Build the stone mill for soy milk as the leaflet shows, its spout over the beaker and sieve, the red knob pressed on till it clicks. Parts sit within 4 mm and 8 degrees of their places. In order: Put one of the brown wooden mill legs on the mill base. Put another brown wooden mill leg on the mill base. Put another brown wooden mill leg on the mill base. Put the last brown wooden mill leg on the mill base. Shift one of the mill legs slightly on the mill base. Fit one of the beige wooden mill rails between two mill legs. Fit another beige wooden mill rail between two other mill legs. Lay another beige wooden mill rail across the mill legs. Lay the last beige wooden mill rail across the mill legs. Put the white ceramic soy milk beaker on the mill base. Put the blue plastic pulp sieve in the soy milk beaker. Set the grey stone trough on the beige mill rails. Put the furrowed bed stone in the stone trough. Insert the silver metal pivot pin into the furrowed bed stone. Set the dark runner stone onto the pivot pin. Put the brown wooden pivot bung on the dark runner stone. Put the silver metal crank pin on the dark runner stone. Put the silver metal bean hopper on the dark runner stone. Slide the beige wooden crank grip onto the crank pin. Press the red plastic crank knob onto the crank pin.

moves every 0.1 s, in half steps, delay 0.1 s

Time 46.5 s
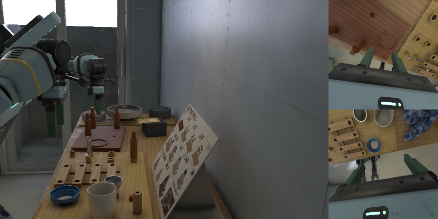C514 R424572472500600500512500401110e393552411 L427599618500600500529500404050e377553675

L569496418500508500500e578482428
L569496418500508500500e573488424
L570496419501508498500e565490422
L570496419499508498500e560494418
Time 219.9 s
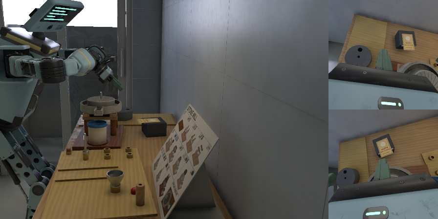C514 R448578661570571509511501401000e386546584 L442582707571571508511500401000e393545778

B500472500
B499476500
B499480500
B500484500
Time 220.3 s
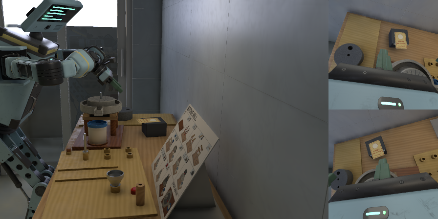C514 R450578649570571509511501401000e387546572 L443582694570571508511500401000e395545766

B500488500
B500492500
hold
hold
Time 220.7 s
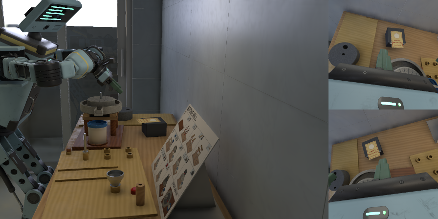C514 R450578643570571509511501401000e387546566 L444582689570571508511500401000e395545760

hold
hold
hold
hold
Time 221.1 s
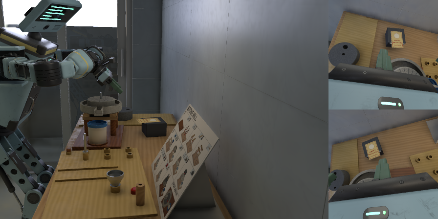C514 R450578644570571509511501401000e387546566 L443582689571571508511500401000e395545760

hold
hold
R495502512501504504500 L502506510501506504500
R491504527500512508500 L506514523501512510500
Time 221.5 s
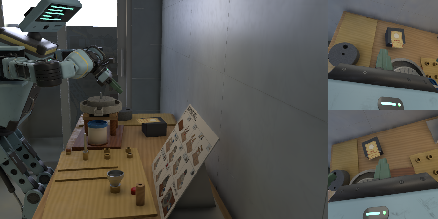C514 R450578644570571508511501401000e387546566 L443582689570571507510500401000e395545760

R481508554500522516500 L511528545501522518500
R472512575500530523500 L518540563503534526500
R466516591499540529500 L522548577504542532500
R463516596500544533500e564486634 L521552583505546534500
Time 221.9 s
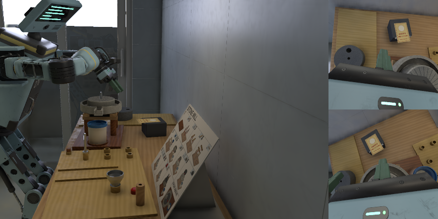C514 R445580656560580497493502400000e398545579 L446589699559581496490502401000e393548773

R460516601504540530500e546468631 L521552588508546533500
R460518601506536525500e530460616 L522552592512544532500
R461528597508536525500e520478609 L522552592514546531500
R463536590511538526500e511486598 L522550592516546531500
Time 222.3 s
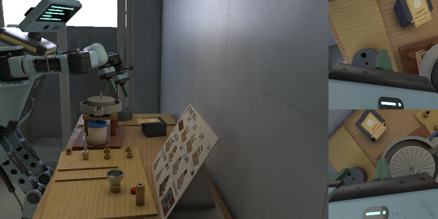C514 R437584678539591485463501407000e408540607 L451601719533593485457501410000e387551787

R471542578511530520500e505502577 L522550593522546529500
R476544568510522514500 L522552593525546526500
R475556571512524515500 L521546588524544523500
R471568580515528517500 L518544576521538519500
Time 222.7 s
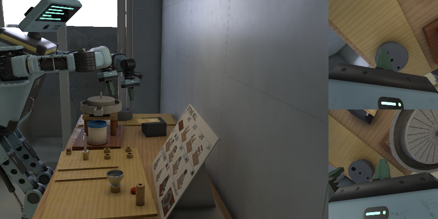C514 R430594695521597486444500417000e410540625 L455611739508599493429501429000e387553787

R468572585517530518500 L512534548514524513500
R468572585519532516500 L505528521
R471566578516530514500 L501516506502502500500
R475562571514526515500
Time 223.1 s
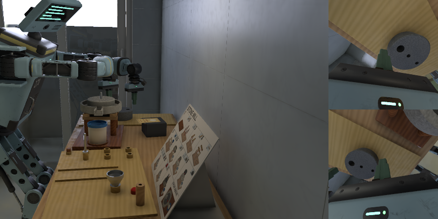C514 R424609713506600494426501433000e409552639 L457619748499600499420499440000e389556782

R485548545511516510500
R495534520505506503500
R499518504
hold
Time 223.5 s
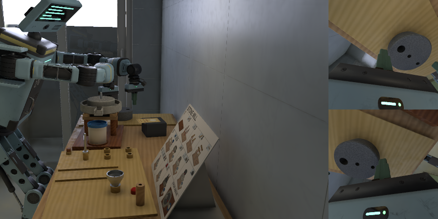C514 R421619722500600500419499441000e406560646 L457619748500600500420500440000e389556782

hold
R500500500
R500502500
R502510500 L494504500
R504520501 L488512501
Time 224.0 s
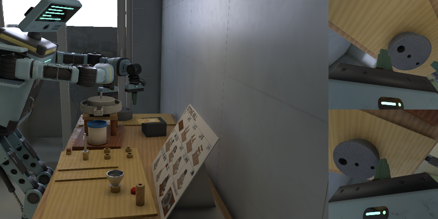C514 R421619722500600500420500441000e406560646 L457619748500600500420500440000e389556782

R504532501 L488522503
R502540501502500500500 L490532502
R500536500 L494538500
R500526500 L498538499
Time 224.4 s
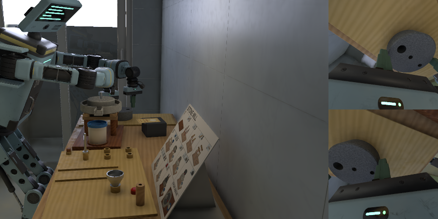C514 R422626722500600500420500441000e405563647 L454624749500600500420500440000e387558784

R500512500 L500532498
R500504500 L500522498
R504502501 L497510497
R507500502 L494504493e500494502
